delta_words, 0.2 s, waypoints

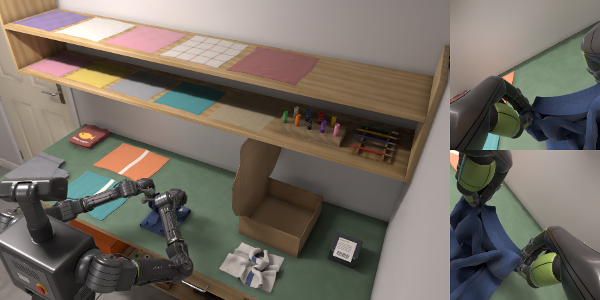R -226 1262 1325, 13 97 23, 12 -24 96, 0, tips 16 42 122, 20 57 125, 4 57 125, -12 53 122, -27 55 109. L -353 1256 1391, 15 96 24, -21 26 -94, 0, tips 16 -43 122, 20 -56 125, 4 -56 125, -12 -52 122, -28 -54 109. Base. Camera 1384, 0 58 82, 100 0 0

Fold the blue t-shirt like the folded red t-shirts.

R left 1 down 1 near 2 tipaway 1t500511496i500492497m501497498r500501500l500500500 L left 2 down 1 near 3 tipaway 1t501491496i500508497m500503499r500499500l500499500
